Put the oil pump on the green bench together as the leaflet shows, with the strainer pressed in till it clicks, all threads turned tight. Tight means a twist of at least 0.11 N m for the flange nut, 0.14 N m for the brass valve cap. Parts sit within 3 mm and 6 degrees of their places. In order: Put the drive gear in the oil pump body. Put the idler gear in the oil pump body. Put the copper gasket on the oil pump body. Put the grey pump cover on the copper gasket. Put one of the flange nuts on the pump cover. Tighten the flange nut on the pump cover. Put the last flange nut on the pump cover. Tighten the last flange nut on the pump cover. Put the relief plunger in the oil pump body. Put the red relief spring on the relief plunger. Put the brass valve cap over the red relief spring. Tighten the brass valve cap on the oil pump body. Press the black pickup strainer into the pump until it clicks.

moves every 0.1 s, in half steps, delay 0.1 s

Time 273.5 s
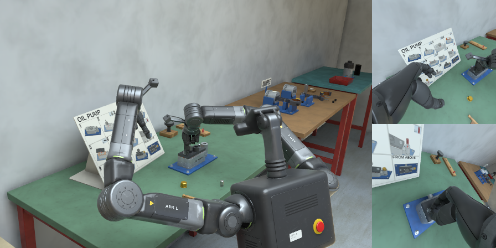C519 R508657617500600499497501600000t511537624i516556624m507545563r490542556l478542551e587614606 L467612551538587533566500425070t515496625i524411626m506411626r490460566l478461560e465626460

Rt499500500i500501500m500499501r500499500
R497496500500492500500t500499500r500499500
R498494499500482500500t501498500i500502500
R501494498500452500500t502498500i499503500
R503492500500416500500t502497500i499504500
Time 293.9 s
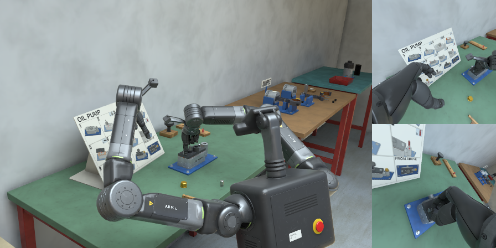C519 R508657616499600501495499600003t515534624i516559625m507545564r490542557l479541552e588614606 L466612551538587533566500425070t515496625i524411626m506411626r490460566l478461560e465626460

R503494500500450500500t500498500i500502500
R503494500500420500500t500497500i500503500e556510542
R504494501500404500500t500497500l500499501
R503496500500402500500i499502500m500500502r500500502
R501498498499404502500i499502500r500499506l500499505
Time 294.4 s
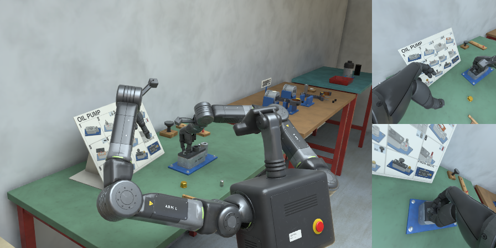C519 R508656617500600501446499584008t515530625i516562625m507544565r491541558l479540552e599616614 L467612551538587533566500425070t515496625i524411626m506411626r490460566l478461560e465626460

R501498498499402502500m499499507l500500504e535554540
R502498501499402502500l500500503
R502498501499402502500r500500502l500500502
R500500500500402500500m500500502r499500502
R500500500500402500500m500501502l500500502e463546500
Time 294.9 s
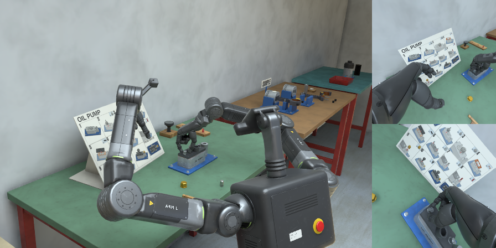C519 R507656616500600500401500513009t515529624i515565625m506543572r491540564l478539557e607630624 L467612551538587533566500425070t515496625i524411626m506411626r490460566l478461560e465626460

R501502498500400500500
R503504500499408502500l501500502
R502502497499440502500m500500501
hold
Rt499499500
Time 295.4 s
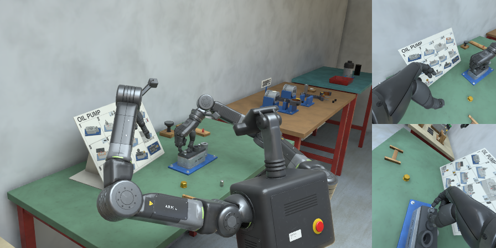C519 R507657616500600499421499439009t516530624i516565625m506544574r490540566l479539559e595638621 L466612551538587533566500425070t515496625i524411626m506411626r490460566l478461560e465626460

R504498501500500500500
hold
Rt499502500i500498500
Rt499505500i500496500
R503498502500502500500
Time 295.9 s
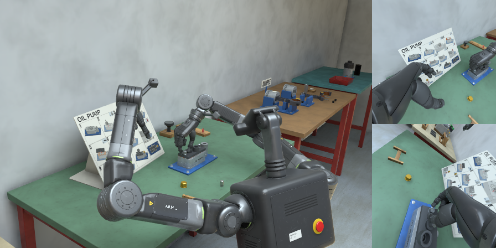C519 R507657616500600499422499438008t515530624i516564625m506543574r490540566l479539559e594638621 L467612551538587533566500425070t515496625i524411626m506411626r490460566l478461560e465626460

Rt500504500i500496500
R503498500502502501500t500504500i500496500
R502498497502504501500t500504500i500501500
R504498498500506500500t500503499i500497499
R503498500500508500500t501507497i501493497m500500498r500501499l500500499
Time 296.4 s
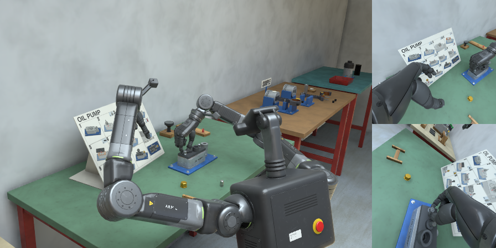C519 R507657616500600500420499440002t515535625i515560626m506543574r490540566l479539559e595638622 L467612551538587533566500425070t515496625i524411626m506411626r490460566l478461560e465626460

R501498498500518500500t502511496i502488496m500500497r500500497l500500497
R503498500500548500500i502488496m500500497l501500497e535484513
R506496499500578500500t502512496i502490497m500500497r500500497
R506496499502594501500m500500497r500500497l501501498
R504498498500598503500m500500497l500500498
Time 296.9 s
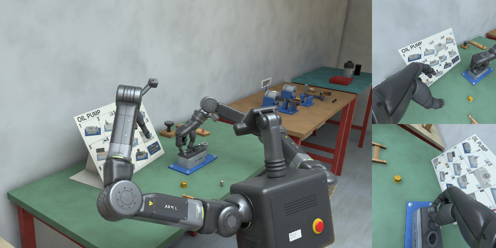C519 R507657617500600500405500469000t515536624i516559625m506544571r490540563l479539557e602635624 L466612551538587533566500425070t515496625i524411626m506411626r490460566l478461560e465626460

R503498500499598502500m500500497r500500497l500500498
R503498500499598502500t502510497m500500497r500501497l500500498e497438476
R503498500500598500500
R504496498500598500500m500500497r500501498l500501498
R503498500500598500500e448454453
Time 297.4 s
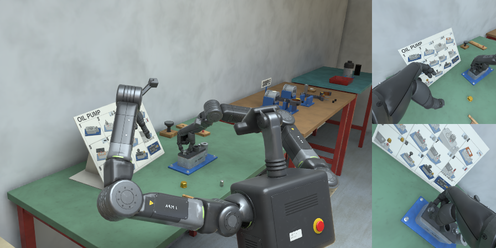C519 R507657616499600500415500553000t515536624i517559625m506544567r490540559l479540553e606621620 L467612551538587533566500425070t515496625i524411626m506411626r490460566l478461560e465626460

R503498500500598500500
R503496500500600500500t503511496m500501498r500501499l500501499
R503496500500594500500
R503498500501560498500e449492458
Rt503512496r500501499
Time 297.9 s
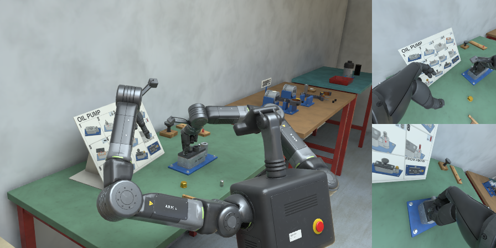C519 R508657616499600500486500599001t515535624i517558625m506545563r490541557l478541552e590614608 L466612551538587533566500425070t515496625i524411626m506411626r490460566l478461560e465626460

R504496501
R504498501500500500500
hold
R503496500
Rt501509498i500493498
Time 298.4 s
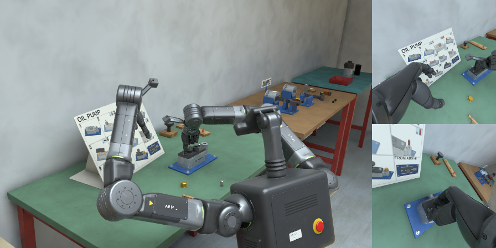C519 R508657616500600501496499600001t516535624i517558625m506545563r490542556l478542551e587613605 L466612551538587533566500425070t515496625i524411626m506411626r490460566l478461560e465626460

R503496500499498502500t500503499i500498499
R503496500499494502500t500499500i500501500
R503496500500490500500t500499500
R503496500502480501500t500498500i500502500
R503494500500448500500t500498500i500502500
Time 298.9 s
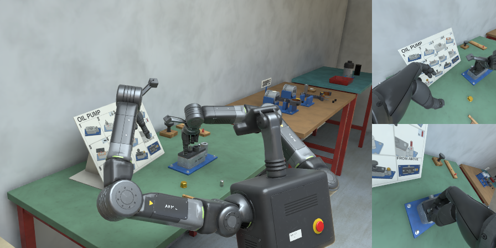C519 R508657616500600500491500600004t515533624i516560625m506545563r490542556l478542551e588613606 L467612551538587533566500425070t515496625i524411626m506411626r490460566l478461560e465626460

R503492500500418500500t500497500i500503500
R504494501500404500500m500500502r500499501l500499501e568526553
R503498500499402502500t500498500i499502500m500501504r500497503l500498504
R501498498499400502500i499502500m500498507r500499506l500499503
R501496498499400502500t500499500m500499504r500499505l501498504e534550539
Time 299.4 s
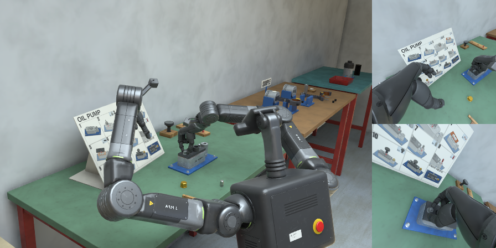C519 R508656617500600500426500567009t515530624i516563625m506545566r490540558l478540554e602618617 L467612551538587533566500425070t515496625i524411626m506411626r490460566l478461560e465626460

R501496498499400502500m500497505l501498503
R501496498499400502500m500499504r500500502l501499503
R500502500499400502500r500500502
R502502501500400500500r500500502l500500502
R503504500500400500500m500501501r500500502
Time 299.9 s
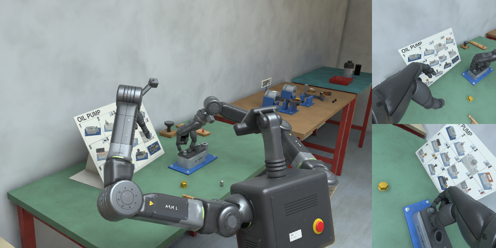C519 R507656617500600499401500483009t515529624i516565625m506542573r490540564l479539558e605632624 L467612551538587533566500425070t515496625i524411626m506411626r490460566l478461560e465626460

R501502498499406502500m500501501r500500502l500500501e430520474
R502502497499440502500m500501501l500501501
R503498500502476501500
hold
Rt498499500
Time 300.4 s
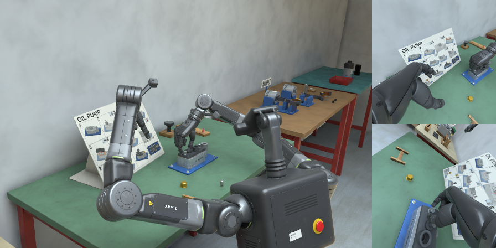C519 R507657616500600499424499435009t516530624i516565625m507543574r490540566l478539560e594638621 L466612551538587533566500425070t515496625i524411626m506411626r490460566l478461560e465626460

Rt498502500i499499500
Rt499504500i500497500
R503498500500502500500i500496500
R503498500t499504500i500496500
R503498500500504500500t499504500i500496500
Ri500496500
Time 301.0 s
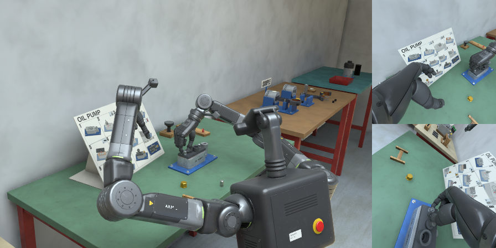C519 R507657617500600499423500436003t516534624i515561625m507543574r490540566l478539560e594637621 L466612551538587533566500425070t515496625i524411626m506411626r490460566l478461560e465626460

R504498498499504502500t500502499i500498499
R504498498499508502500t500506498i501493498m500500498r500500498l501500498
R503498500500518500500t501511496i502490496m500500497r500500497
R503496500501548498500i502489496m500500497l501500497
R503496500500580500500t502512496i502489496m500500497r500500497
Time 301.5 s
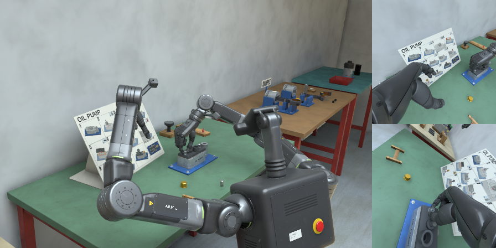C519 R507657616500600499419499442001t515536624i516559625m507544572r490540564l479539558e596638622 L466612551538587533566500425070t515496625i524411626m506411626r490460566l478461560e465626460

R504496498502596501500i501490497m500500497r500500497l501500497e558462512
R504496498502600501500m500500497r500500497
R504496498499600502500m500500497r500500497l500500498
R503496500499598502500i502489496m500500497r500500497l500500498e501442478
R503496500499600502500
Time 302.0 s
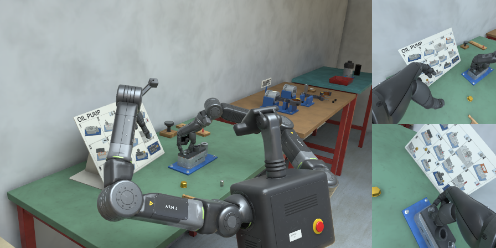C519 R507657616500600500402500519000t515536624i516559625m507544568r491540560l479539555e607628623 L467612551538587533566500425070t515496625i524411626m506411626r490460566l478461560e465626460

R503496500500600500500m500500497r499501498l500501498e463440456
R503498500500600500500
R503496500500600500500
R503496500500600500500i501490497m500501498r500501499l500501499
R504496501500592500500
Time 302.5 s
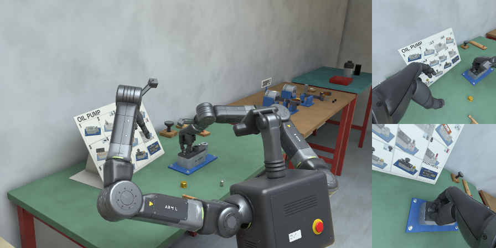C519 R507657616499600500453500588001t515536624i516559625m507544564r490540557l479540552e597614613 L466612551538587533566500425070t515496625i524411626m506411626r490460566l478461560e465627461

R506496499503560500500
Rt503512496r500502499l500501499
R504496501500504500500
hold
hold
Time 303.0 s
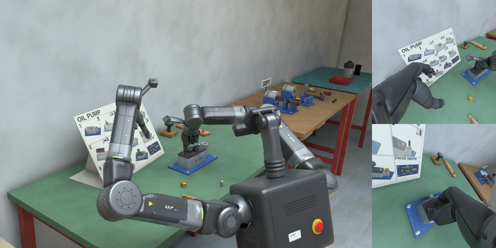C519 R508657616500600501496499600001t516535624i516558625m507545563r490542556l478542551e588613605 L466612551538587533566500425070t515496625i524411626m506411626r490460566l478461560e465626461

R503498500500498500500t501510497i501493498
R503498500500494500500t500503499i500498499
R503496500500488500500t500499500i500501500
R503494500500478500500t500499500i500501500
R503492500500442500500t500498500i500502500
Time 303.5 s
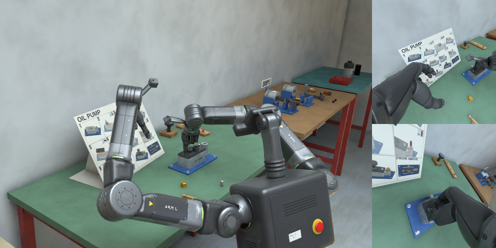C519 R508657616500600501492499600003t517534624i516559625m507545562r490543556l478542551e588613606 L467612551538587533566500425070t515496625i524411626m506411626r490460566l478461560e465626461

R503492500497406500500t500498500i500502500
R504494501499388502500t500497500i500503500e578534563
R503498500499384502500
R500498497500388500500t500498500m500499503r500498502l500499502
R498500499500392500500t499498500i499501500m500499504r500499504l500499503
